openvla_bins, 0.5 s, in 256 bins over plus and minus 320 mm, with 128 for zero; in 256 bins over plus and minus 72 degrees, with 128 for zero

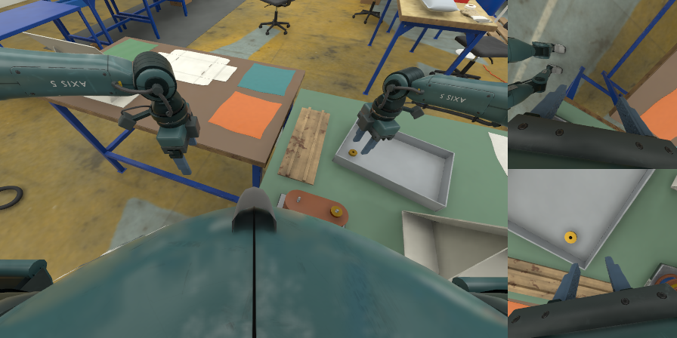R 346 -79 619, 0 58 82, 17 81 -57, 44. L -166 -36 495, 0 57 82, -4 -82 57, 86. Base. Head 0 55. Camera 1419, 0 -57 -82

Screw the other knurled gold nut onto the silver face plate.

139 123 153 128 124 122 102 128 128 128 128 128 128 200 128 128 128 128 128
